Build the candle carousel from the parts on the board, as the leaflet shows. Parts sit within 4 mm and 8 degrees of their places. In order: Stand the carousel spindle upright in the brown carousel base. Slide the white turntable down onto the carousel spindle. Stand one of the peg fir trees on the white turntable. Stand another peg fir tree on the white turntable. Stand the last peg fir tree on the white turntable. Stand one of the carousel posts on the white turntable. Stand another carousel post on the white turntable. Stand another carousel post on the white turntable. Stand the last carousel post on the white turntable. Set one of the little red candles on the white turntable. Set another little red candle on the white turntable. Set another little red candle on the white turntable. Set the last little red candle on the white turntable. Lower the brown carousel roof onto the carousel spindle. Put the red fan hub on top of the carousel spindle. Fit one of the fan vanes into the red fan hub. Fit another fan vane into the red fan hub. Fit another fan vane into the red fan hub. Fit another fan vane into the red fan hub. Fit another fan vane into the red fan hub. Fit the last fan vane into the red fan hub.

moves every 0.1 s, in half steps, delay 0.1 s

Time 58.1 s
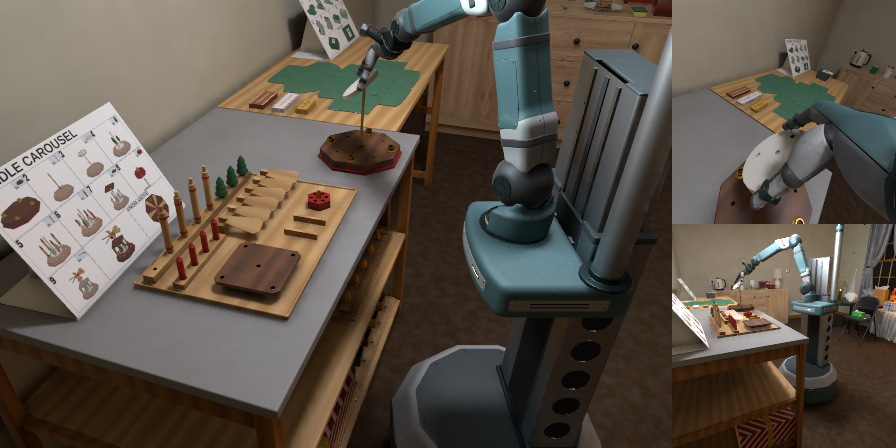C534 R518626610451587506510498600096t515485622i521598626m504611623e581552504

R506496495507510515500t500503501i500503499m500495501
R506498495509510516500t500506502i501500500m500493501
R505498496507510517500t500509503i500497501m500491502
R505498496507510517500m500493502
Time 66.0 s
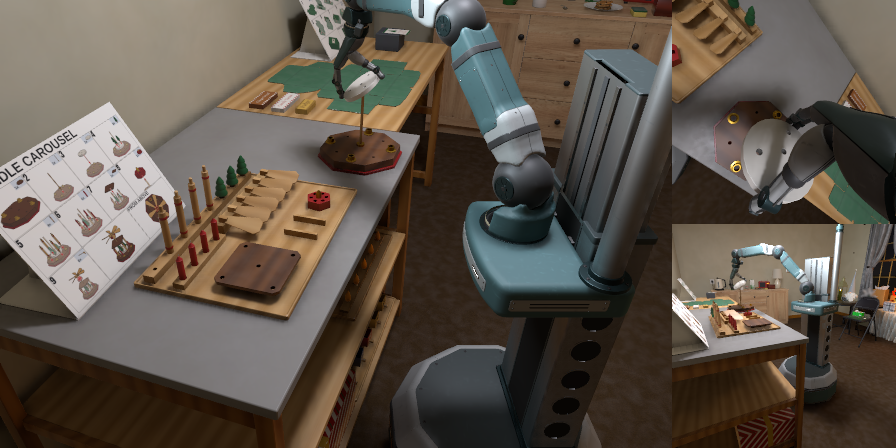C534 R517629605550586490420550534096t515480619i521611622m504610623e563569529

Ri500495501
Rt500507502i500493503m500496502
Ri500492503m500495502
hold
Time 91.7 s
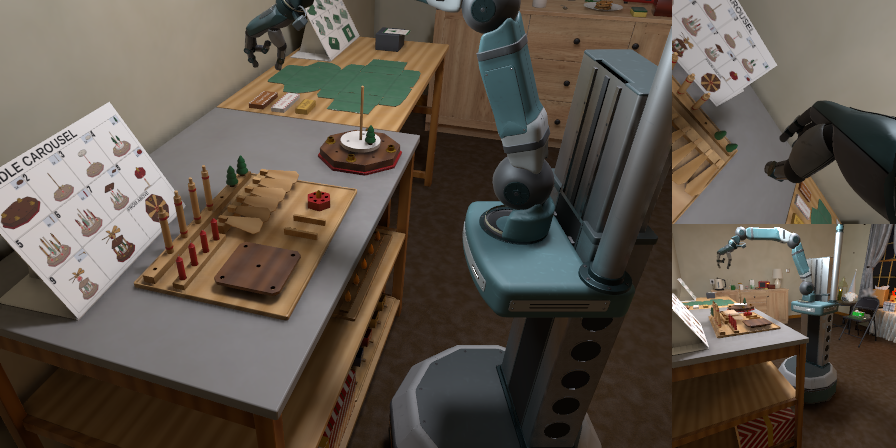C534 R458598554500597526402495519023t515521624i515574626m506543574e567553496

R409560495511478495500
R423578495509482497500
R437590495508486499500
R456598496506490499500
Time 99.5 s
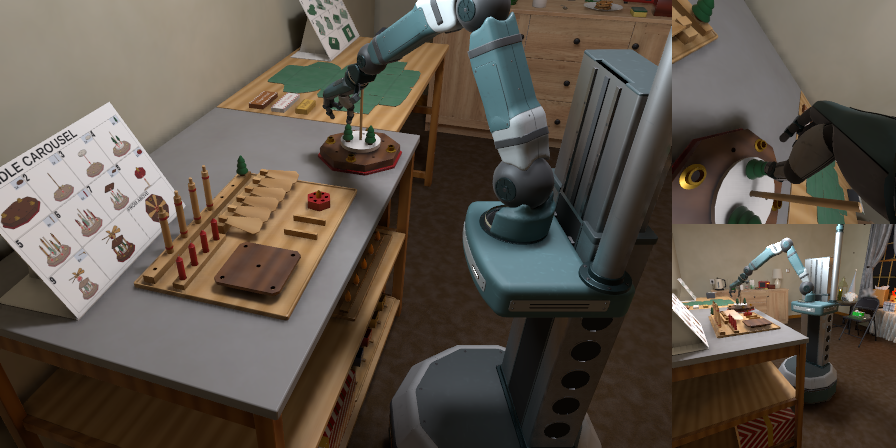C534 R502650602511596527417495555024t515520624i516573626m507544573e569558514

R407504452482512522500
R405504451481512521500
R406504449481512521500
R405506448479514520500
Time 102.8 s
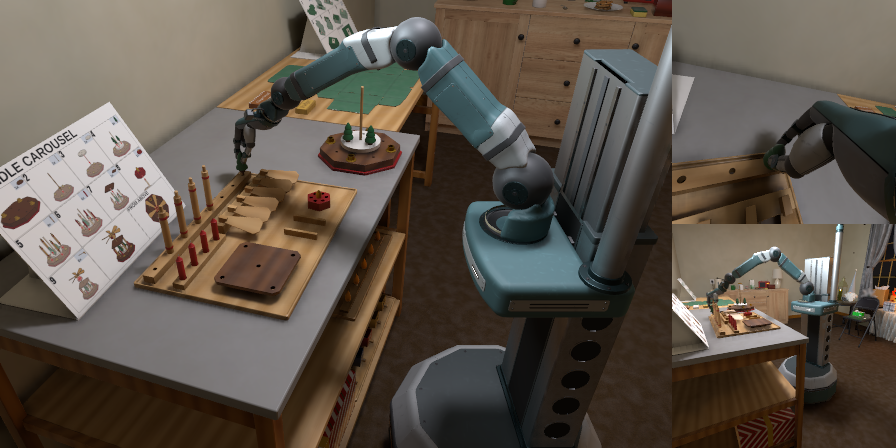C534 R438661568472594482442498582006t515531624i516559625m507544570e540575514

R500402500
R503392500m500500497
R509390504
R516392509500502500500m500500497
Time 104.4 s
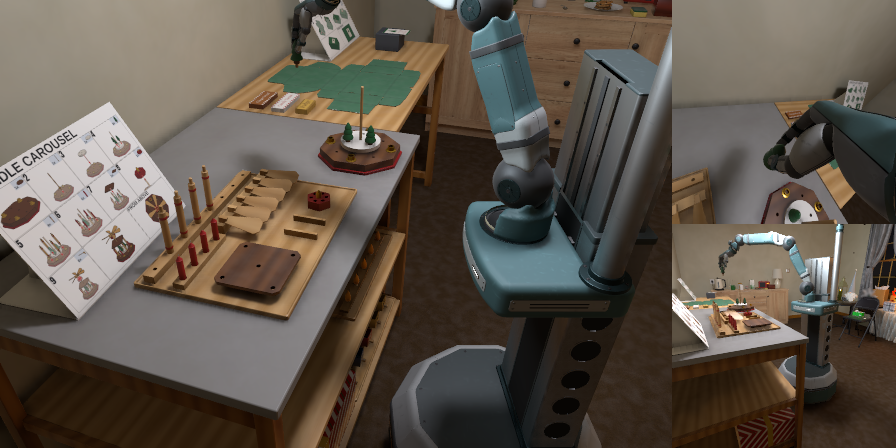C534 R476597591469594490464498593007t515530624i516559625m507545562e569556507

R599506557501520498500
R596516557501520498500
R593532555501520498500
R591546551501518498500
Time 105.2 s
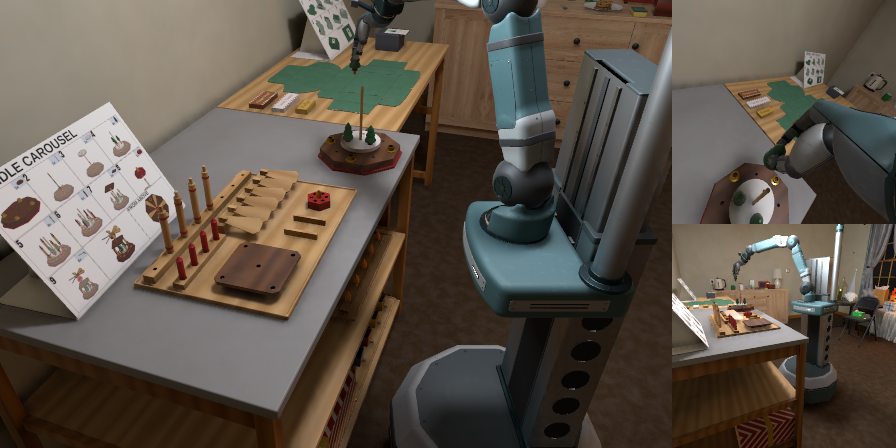C534 R515612614467594499492498600007t515530624i516559625m507545562e579554508

R527606514
R516610509500502500500
R508608506500502500500
R504602501
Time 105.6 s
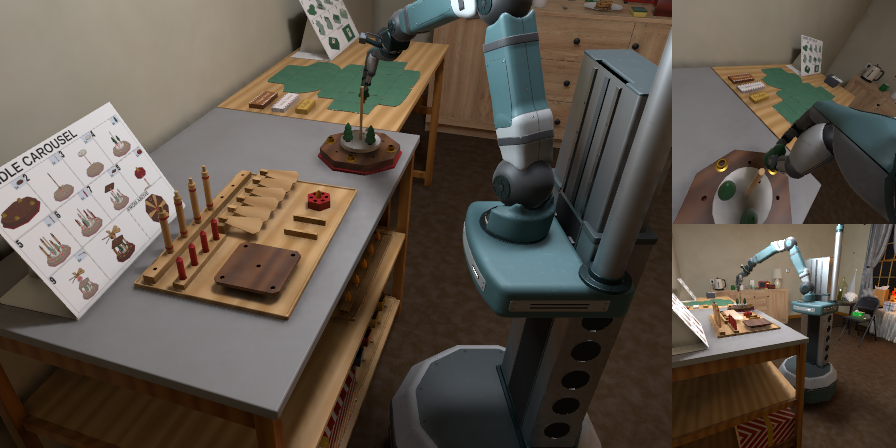C534 R521635617467595501496498600007t515530624i516559625m507545562e578556514

R501580498
R500554500
R502528501
hold
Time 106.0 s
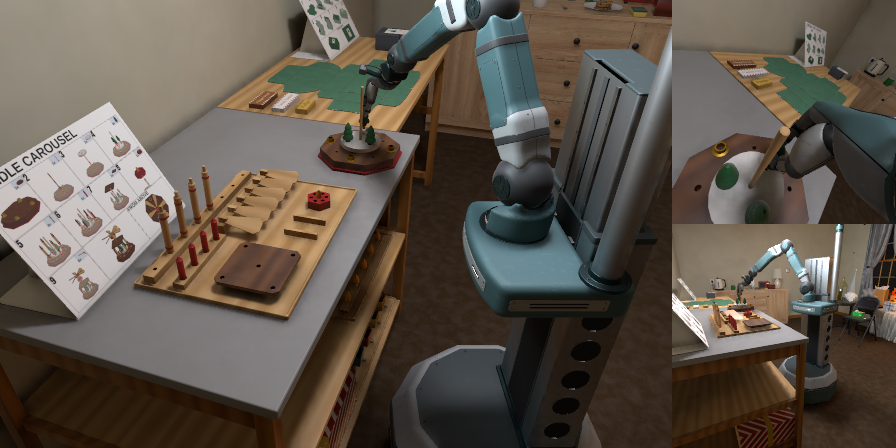C534 R521653617467595501496498600007t515530624i516559625m507545562e575559520

hold
hold
R498500499
R497504500501498498500
R497506500501496498500
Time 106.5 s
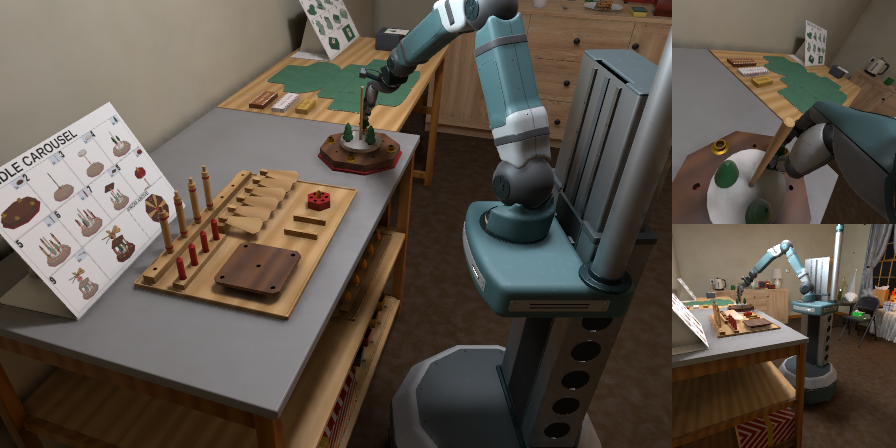C534 R521654617467595501496498600007t515530624i516559625m507545562e575560520

R497510500501498498500
R500512500
R500512500
R500510500
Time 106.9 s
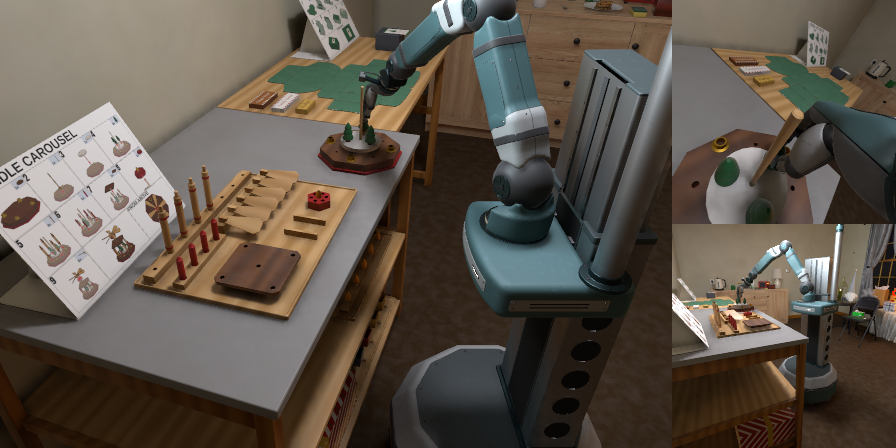C534 R521656618468595501495497600007t515530624i516559625m507545562e574560521

R500510500
R500510500
R500506500
R500502500
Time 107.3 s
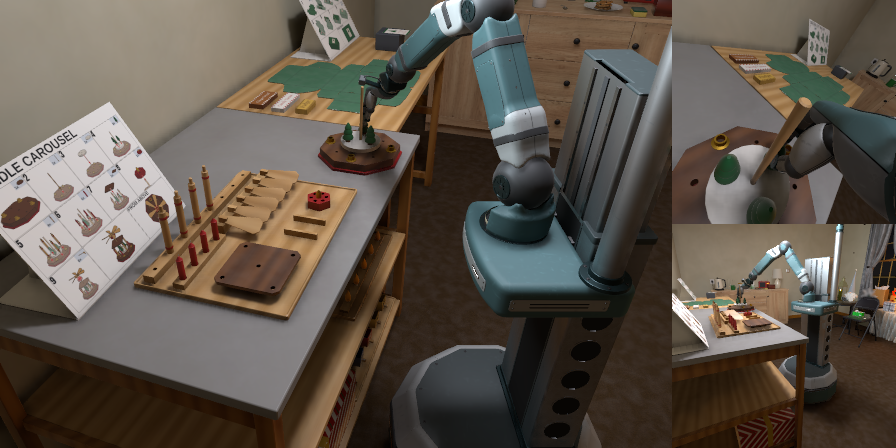C534 R521659618468595501495497600007t515530624i516559625m507545562e574561522

hold
hold
Rt501506499i501494499
R500498500t499500500i500499500
R500496500t500498500i500502500
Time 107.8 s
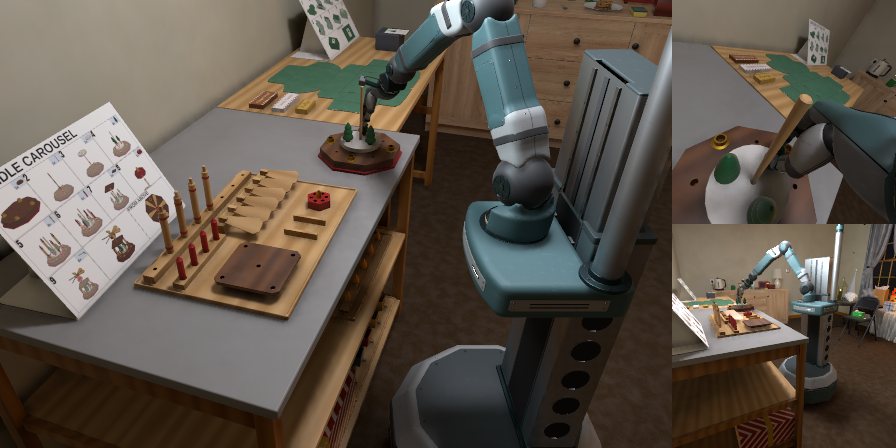C534 R521659618468595501495497600008t515530624i516560626m507545562e574561522

R500496500t500496500i499504500
R500494500t501491500i500511499m500500502
R500486500t500492500m500497504
R500470500t500497500i500507500m500499505
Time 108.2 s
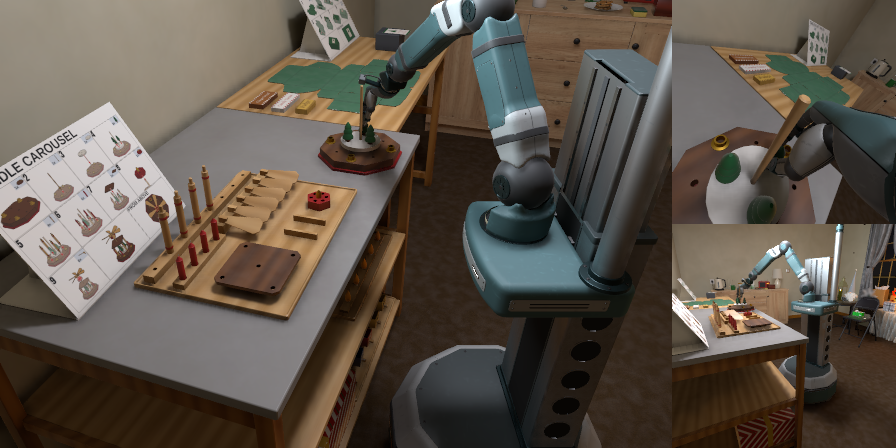C534 R521658618468595501495497600018t515524624i515567625m507545563e574561522

R500450500m499500506
R500426500m499500506
R500404497m500500506
R497394493i500499500m500499504
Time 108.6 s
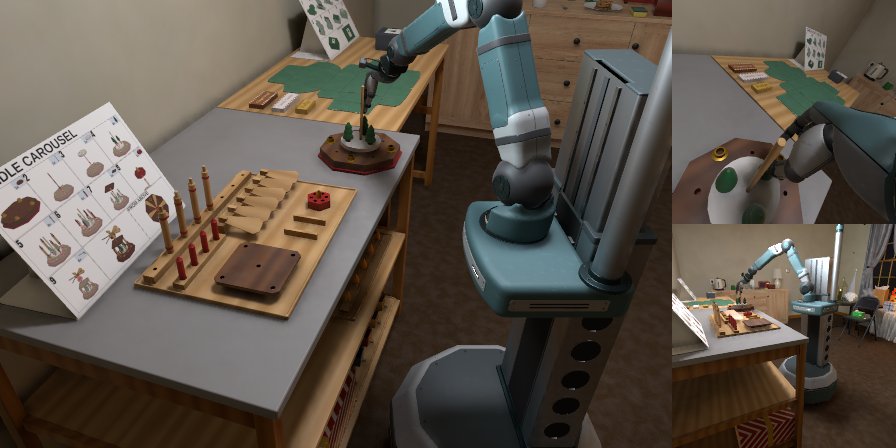C534 R521645618468595501495497600021t515522624i515572626m506543571e576558518

R495390489500498500500m500500502
R494390481501496498500m500500501
R492392470500494497500
R485400455500490497500
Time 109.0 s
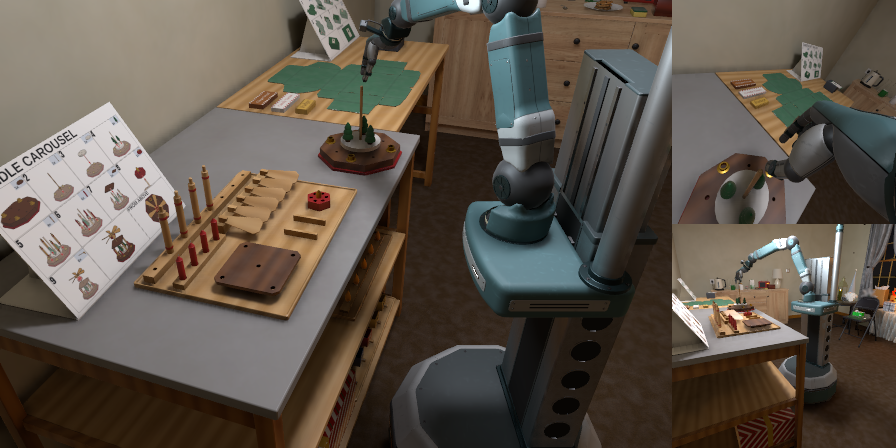C534 R520621614469595501493497600020t515522624i515571626m506543574e580554509

R478410441501488496500
R475426424501484496500
R471442409501480496500
R468462399502478494500
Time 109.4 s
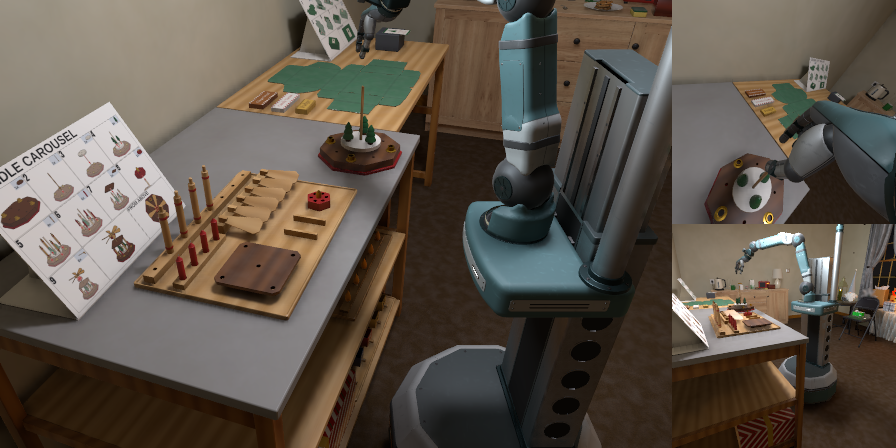C534 R516602600471596498482496598020t515522624i515571626m506543574e583551498

R464480394502474494500
R463498392502472494500
R462510390502472494500
R457514390501470496500
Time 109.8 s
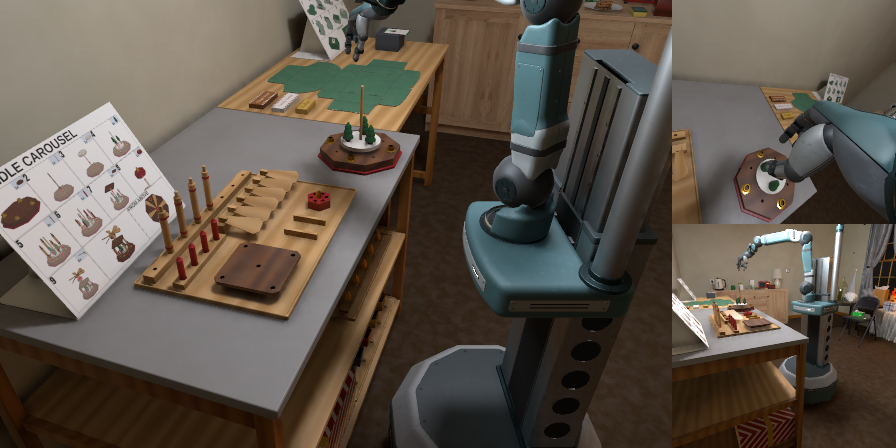C534 R510599578476597496464495593020t515522624i515571626m506543574e590549486

R453516392501470496500
R447518395502468494500
R440520397502466494500
R434520398503464495500
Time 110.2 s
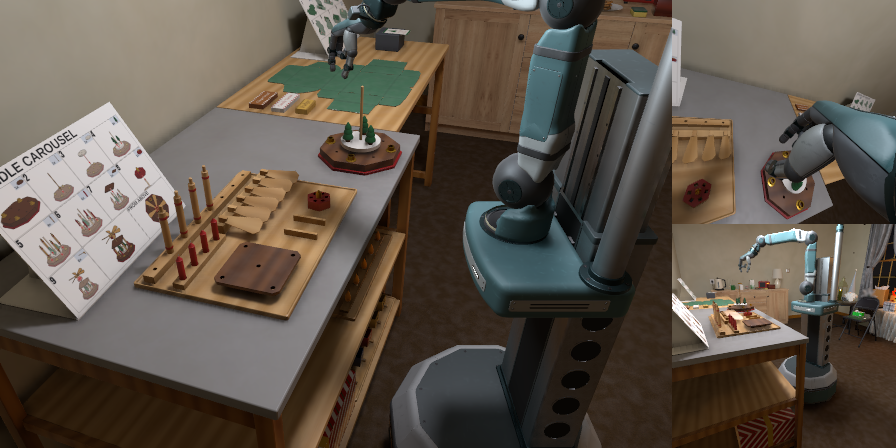C534 R501602555482598493443496582020t515522624i515571626m506543574e595549479

R430518400502464497500
R425518404502466497500
R420518408502466497500
R415518412502466497500
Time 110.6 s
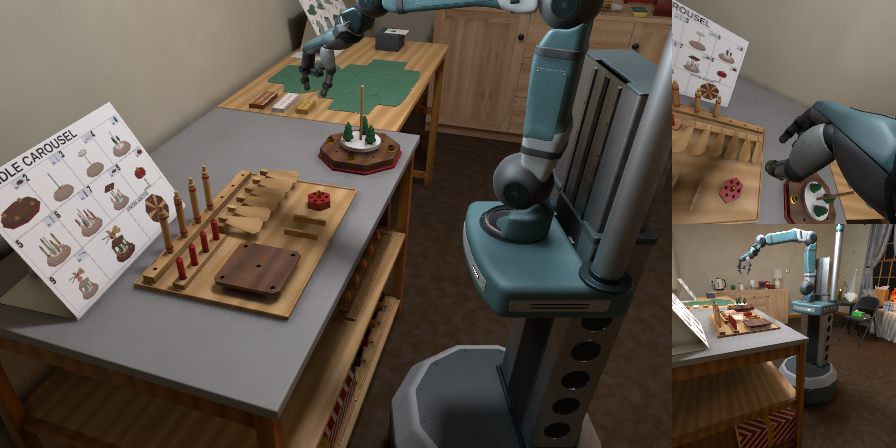C534 R487606536488599491424496564020t515522624i515571626m506543574e595549480

R411518414504468498500
R408518419504470498500
R406518422504470498500
R402518427504472498500
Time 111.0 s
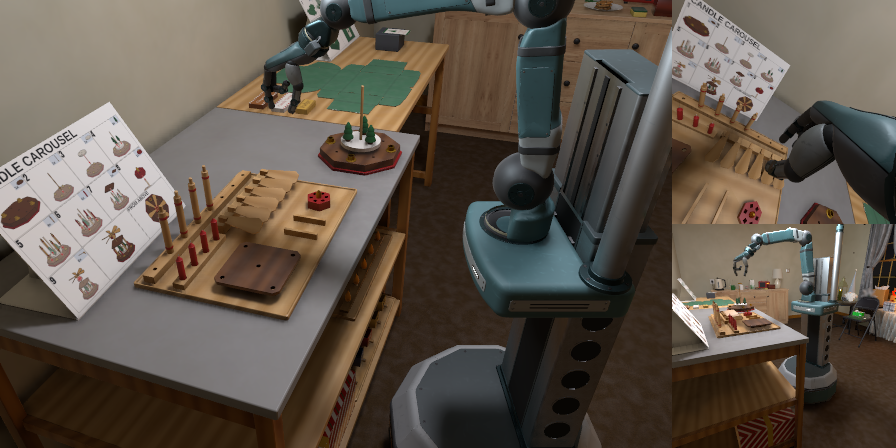C534 R469609519492599492410497544020t515522624i515571626m506543574e586549484

R400518430504476498500
R399520435503478500500
R400522437504478501500
R401524439504480501500
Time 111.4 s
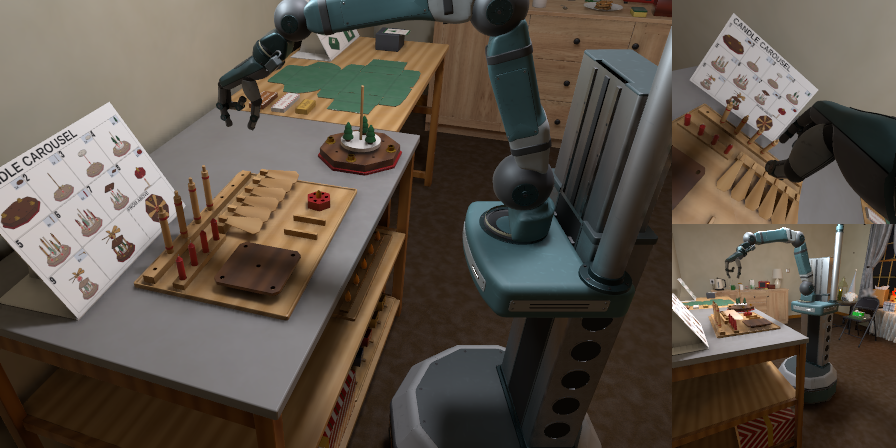C534 R448613505496600495404497527020t515522624i515571626m506543574e568552487

R403528440503482500500
R405532441503482500500
R408540443504482501500
R415550448504484501500
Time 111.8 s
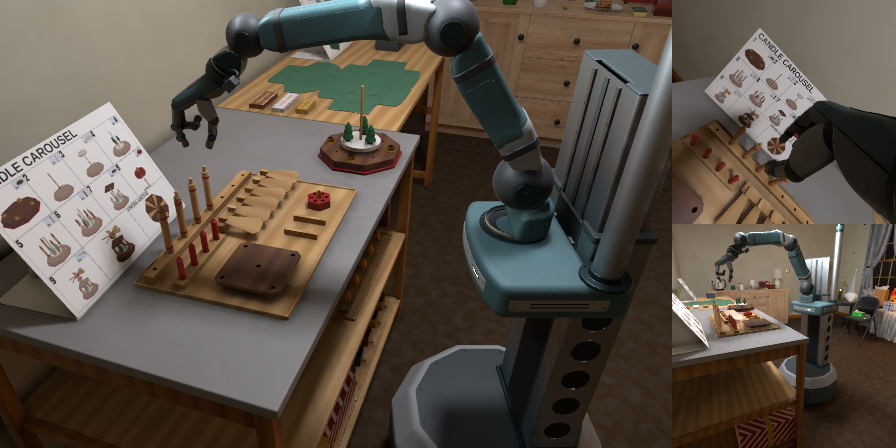C534 R428618493498600497401498513020t515522624i515571626m506543574e549561486

R421558452503486500500
R434570459502490501500
R448578469502492501500
R469570481
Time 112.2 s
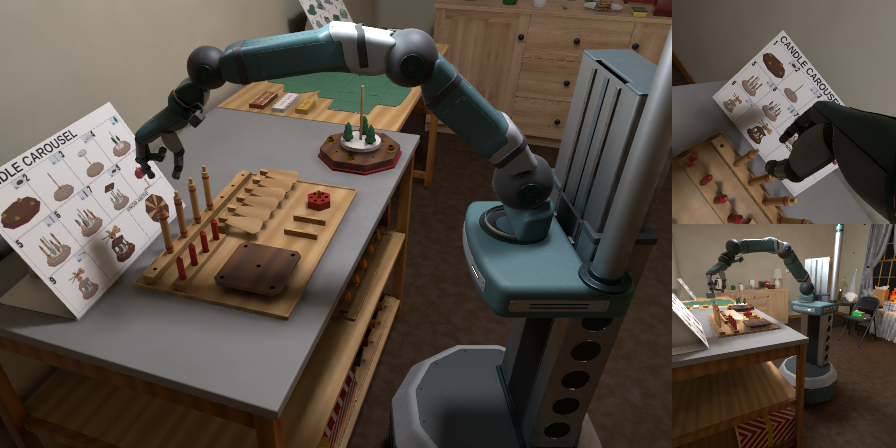C534 R413631484499600500400499504020t515522624i515571626m506543574e533573484

R487556491500498503500
R495530497
R498510499
R500502500500500500500
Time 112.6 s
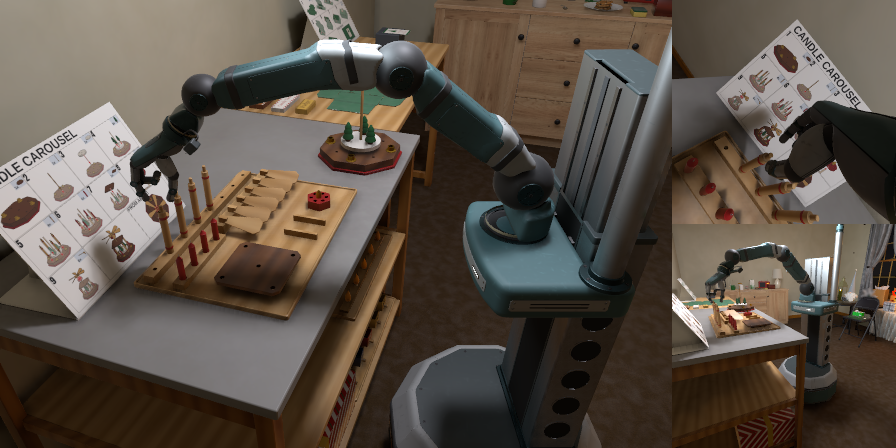C534 R410641482498600500400498502020t515522624i515571626m506543574e528578483

hold
R500498500
hold
R500510500t500504500i500494500
R502528501
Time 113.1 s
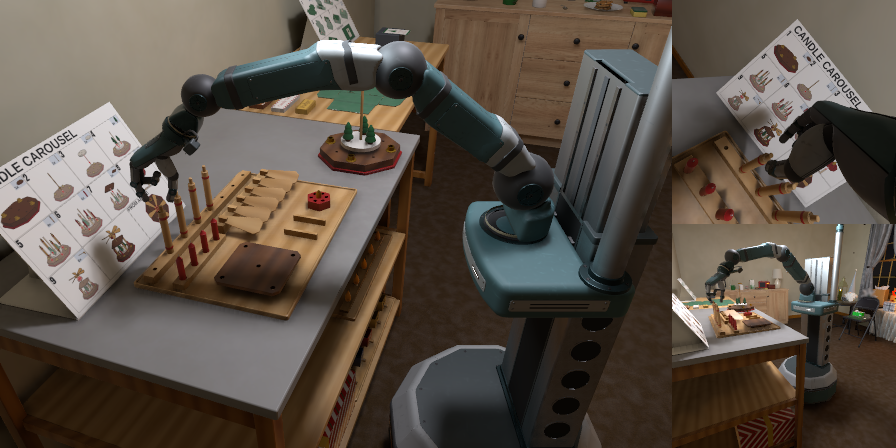C534 R410641482498600500400498502020t515522624i515571626m506543574e528578483

R502542501t500504500i500494500
R500544500t500504500i500494500
R500532500i500494500
R500516500t500504500i501494500
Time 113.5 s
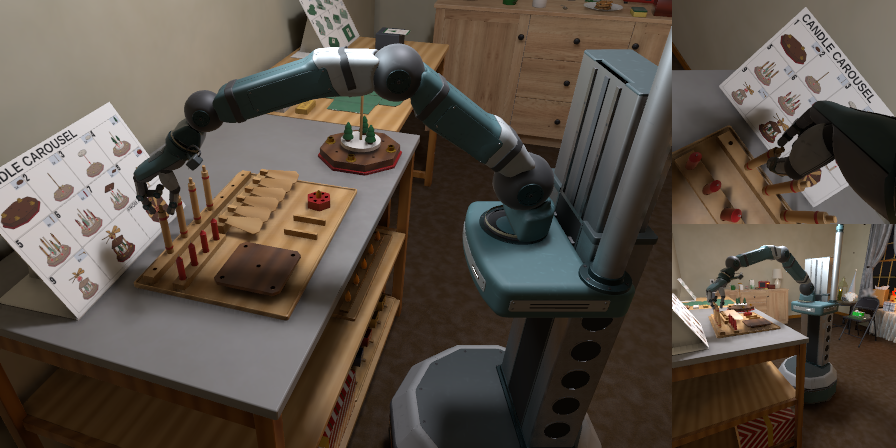C534 R410649482498600500400498502011t515528624i515563626m506543574e527579483

Rt500504500i501494500
Rt500504500i501494500
Rt499500500i500497499
Rt500505499i501494498m500500499
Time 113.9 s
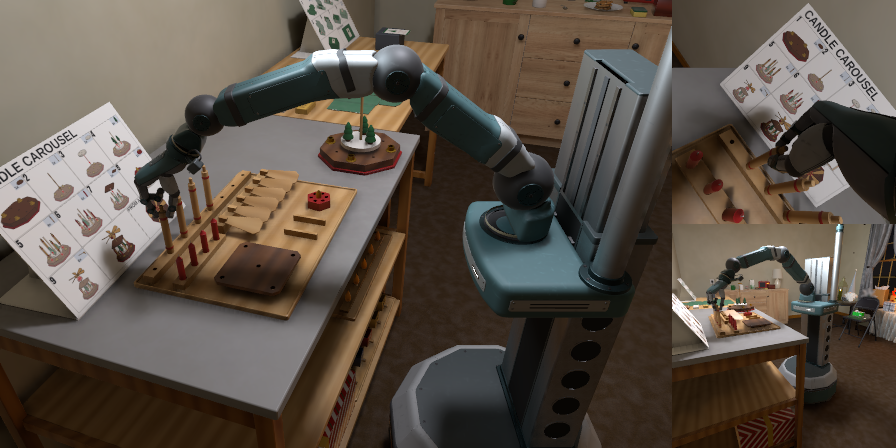C534 R410650482498600500400498502005t515530625i516558626m506543574e526580483

Rt501510497i502490496m500500497
Rt502514496i502488495
Rm500500497
R500490500t501514496i501487495m500500497
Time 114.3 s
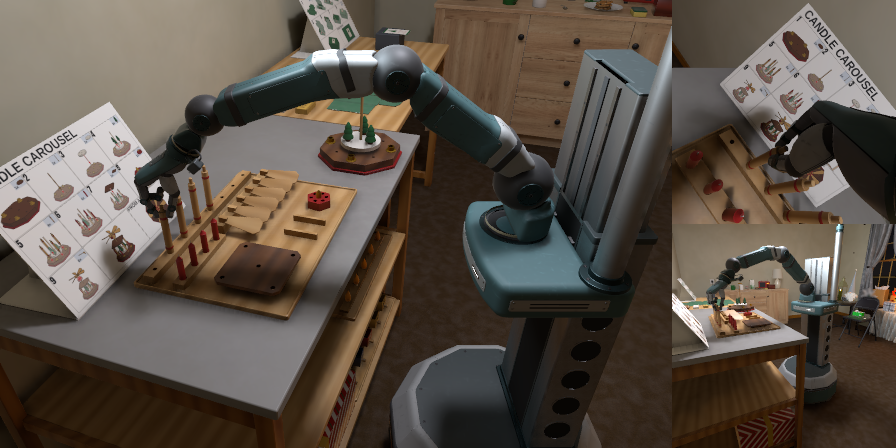C534 R410651482498600500400498502004t515531624i517556625m506543571e526580483

R500470500m500500497
R502448501m500500497
R505432503
R512418511500502500500t502513496m500500497
